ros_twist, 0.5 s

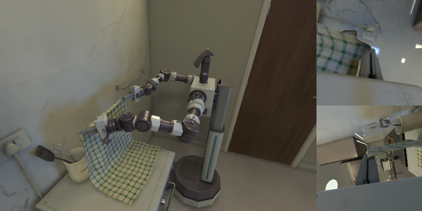R 539 405 1248, 39 92 1, 1 1 -100, 2. L 538 785 1250, 86 49 -14, 12 6 99, 2. Camera 15 1168 1683, 30 -83 -48, -94 -33 -1

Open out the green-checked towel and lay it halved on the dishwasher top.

right_twist: {linear: {x: 0.061, y: 0.000, z: -0.085}, angular: {x: -0.01, y: 0.01, z: -0.08}}
right_gripper: {position: 0.000}
left_twist: {linear: {x: 0.063, y: 0.000, z: -0.093}, angular: {x: -0.03, y: 0.06, z: 0.01}}
left_gripper: {position: 0.006}
